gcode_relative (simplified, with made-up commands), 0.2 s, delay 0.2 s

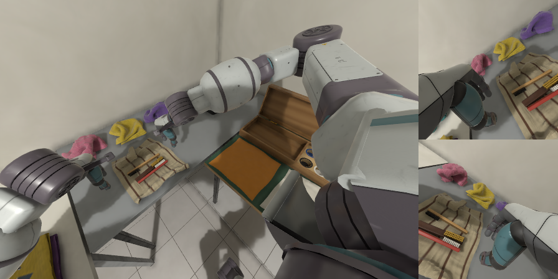R 618 -228 926, 0 0 -100, 100 0 0, 40, tips 21 27 153, 30 88 155, 6 88 154. L 619 56 936, 1 0 -100, -100 0 -1, 40, tips 21 -27 153, 30 -88 155, 6 -88 154. Base. Head -45 48. Camera 185 -56 1408, 47 -47 -74, -71 -71 0

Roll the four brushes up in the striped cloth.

T1 G91 G1 X16.4 Y11.4 Z-0.1 A-0.1 B0.0 C6.3 S39.9
T2 G91 G1 X0.0 Y0.0 Z0.0 A0.0 B0.0 C0.0 S40.7
